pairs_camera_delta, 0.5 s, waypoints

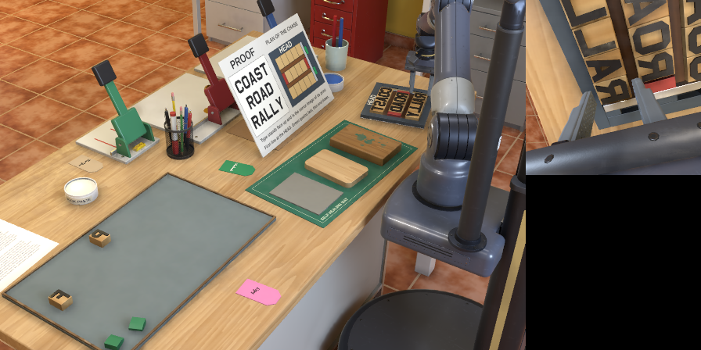R 503 -271 2386, 0 82 57, -94 -20 28, 46. Base. Camera 1189, 0 -82 -57

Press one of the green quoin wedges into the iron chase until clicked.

position x=-70 y=+25 z=-87 rotation rx=-4.5 ry=-1.6 rz=-0.2 | base forward=+0 left=+0 turn_left=+0.0
